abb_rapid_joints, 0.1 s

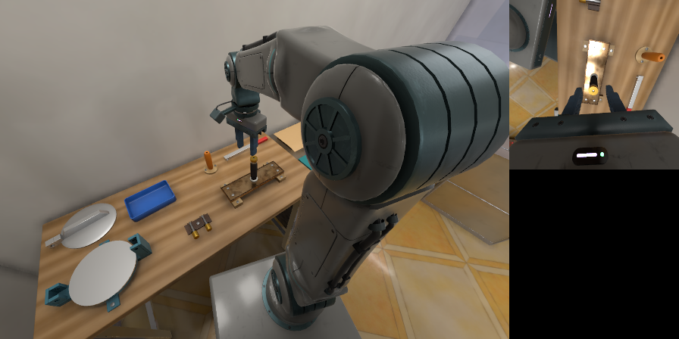R joints 4 -2 7 110 1 73 61, 423 23 205, -1 1 -100, 85 53 -1, 44. Torso joints 390. Camera -1 127 580, 65 -20 -74, -29 -96 0
MoveAbsJ [3.9,-2.3,7.0,110.4,0.7,72.7,61.1], vmax, fine, tool0;
g_MoveTo 44.0;
Set_torso [390.0];

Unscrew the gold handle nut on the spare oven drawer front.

MoveAbsJ [5.7,-1.0,5.7,112.2,0.4,69.0,73.0], vmax, fine, tool0;
